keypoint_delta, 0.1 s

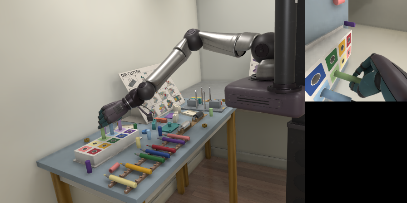R -251 316 928, -73 54 41, -49 -1 -87, 4, tips 15 33 124, 16 59 126, 7 45 63, -10 43 56, -22 41 51. Base. Camera 420, -3 25 97, 99 11 0

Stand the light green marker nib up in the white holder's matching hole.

R499508500499500495503500503t502512496i502488496m500500500r500500500l501499501
